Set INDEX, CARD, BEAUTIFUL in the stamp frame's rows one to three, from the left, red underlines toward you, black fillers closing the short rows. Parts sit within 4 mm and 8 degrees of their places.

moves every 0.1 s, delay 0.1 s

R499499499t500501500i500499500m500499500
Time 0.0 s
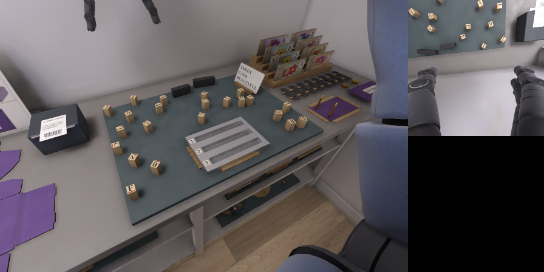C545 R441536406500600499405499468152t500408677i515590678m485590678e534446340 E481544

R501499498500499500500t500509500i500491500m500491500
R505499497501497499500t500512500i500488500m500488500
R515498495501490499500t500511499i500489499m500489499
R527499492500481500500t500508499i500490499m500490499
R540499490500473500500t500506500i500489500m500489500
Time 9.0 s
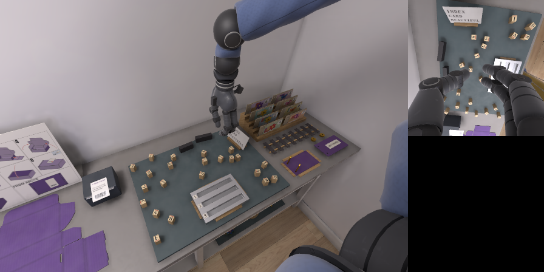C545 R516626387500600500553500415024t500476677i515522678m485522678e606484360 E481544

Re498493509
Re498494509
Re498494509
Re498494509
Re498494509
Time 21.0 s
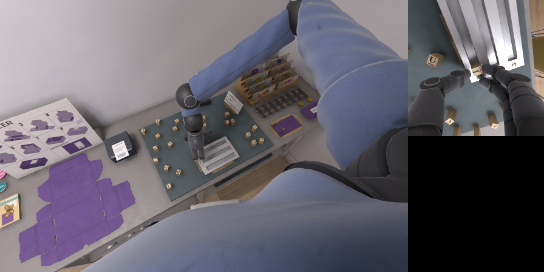C561 R492712346505600495511495401019t500478676i515521678m485518677e573574391 E481560

R490473494500478501500m500503501e489478505
R486475492499469501500e485480505
R484484490499464501500e480486504
R483492490499461502500m500501500e478489503
R483497489499460502500
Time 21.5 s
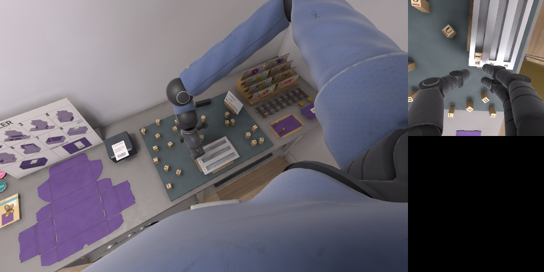C561 R486702343504600496558495419023t500476676i515522678m485522678e565564393 E481560

R483498489499460502500
R482499489499460502500
R483499490499460501500e476494501
R482499490500459501500e474492501
R482498490500460502500e478493500
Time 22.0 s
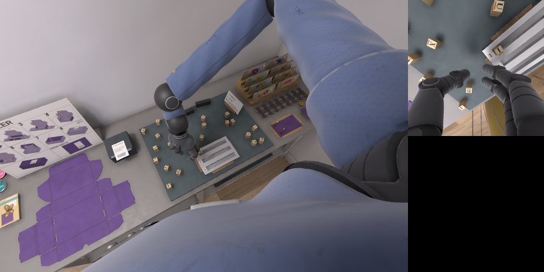C561 R477701338503600497598496481024t500476676i515522678m485522678e551561394 E481560

R483499489499460502500e477494498
R483499489499460501500
R482498490500460501500
R483499490500461501500
R483499489500460501500
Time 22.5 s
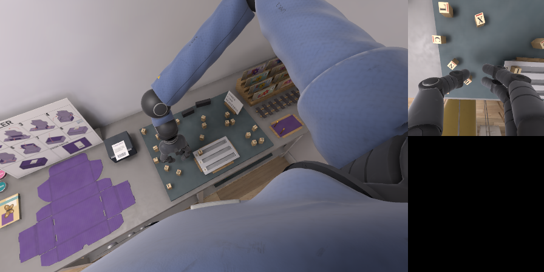C561 R468701333502600498585499553024t500476676i515522678m485522678e536557393 E481560

R483499489500460501500e476492497
R483499490500460501500e476491496
R483499490500460501500e476489496
R482499489500460501500e477491496
R485500490500464500500e479495495
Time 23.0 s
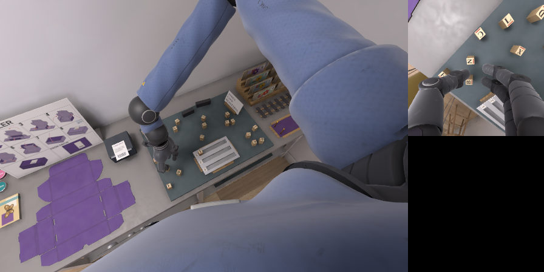C561 R459702328501600499525500597024t500476676i515522678m485522678e521553391 E481560

R487502492500468500500e482497495
R490504494500478501500e488499496
R494505497500488501500
R498504498500495500500
hold
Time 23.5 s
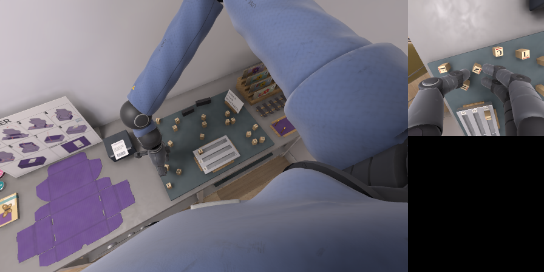C561 R454701325500600500482500598024t500476676i515522678m485522678e512549389 E481560

hold
R499499498
hold
hold
R499503500
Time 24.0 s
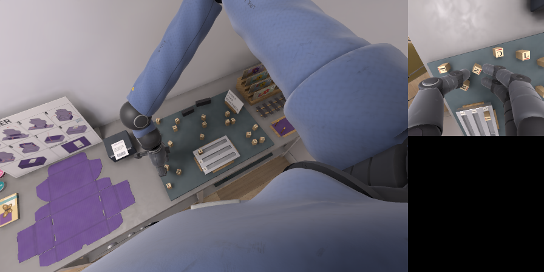C561 R454702325500600500482500598024t500476676i515522678m485522678e511550388 E481560

R498508500
R498514500
R499516500t500504500i500495500m500496500
R500516499i500494500m500495500
R500513498t500505500m500495500
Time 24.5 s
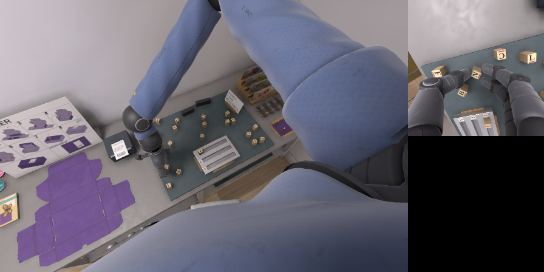C561 R453709325500600499482501598018t500479676i515519678m485520678e511556388 E481560

R499508499t500504500i500494500m500495500
R499503499t500505500i500494500m500498500
Rt500499500i500494500m500500499
Ri500494500
R499500499t500501499i500499499m500498499
